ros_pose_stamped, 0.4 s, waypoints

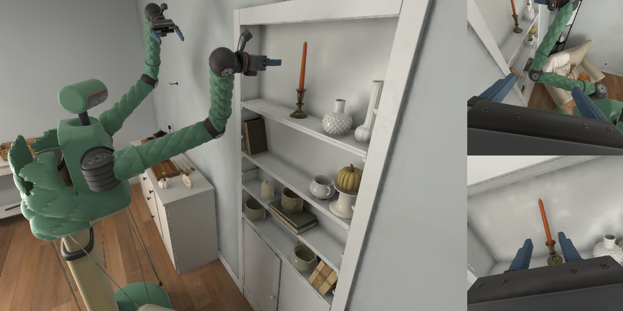R 713 -531 752, 100 6 -7, 6 -100 0, 50. L 528 47 826, 13 -78 -61, -99 -10 -7, 110. Camera 120 -1299 852, 43 79 -44, 87 -49 -2
right_pose: {position: {x: 0.7133, y: -0.5313, z: 0.7515}, orientation: {x: -0.732, y: -0.023, z: -0.680, w: 0.022}}
right_gripper: {position: 0.0503}
left_pose: {position: {x: 0.5278, y: 0.0470, z: 0.8257}, orientation: {x: 0.655, y: -0.612, z: 0.351, w: 0.272}}
left_gripper: {position: 0.1100}

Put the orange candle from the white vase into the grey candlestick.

finished: true
